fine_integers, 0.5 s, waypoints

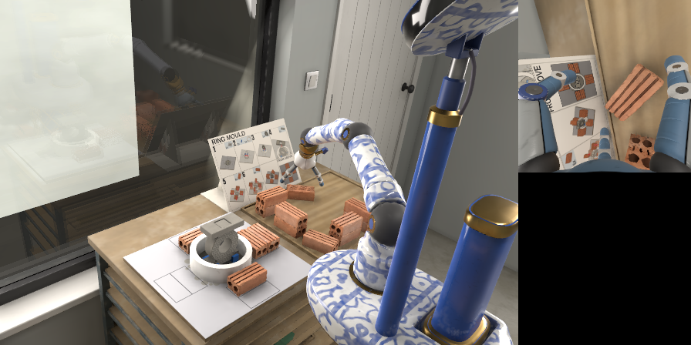R 682 -403 103, 34 -36 -87, -60 62 -50, 142, tips 0 -54 147, 81 46 141, -81 47 141. Base. Camera -384 961 984, 62 -64 -46, -69 -72 7
68199,-40296,10281,-10685,26558,-7133,14210,0,-5392,14665,8148,4644,14099,-8124,4678,14092,0,0,0

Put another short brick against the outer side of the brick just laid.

67993,-39993,6148,-10688,26553,-7136,14210,0,-5385,14667,8171,4646,14103,-8154,4634,14108,2,0,1
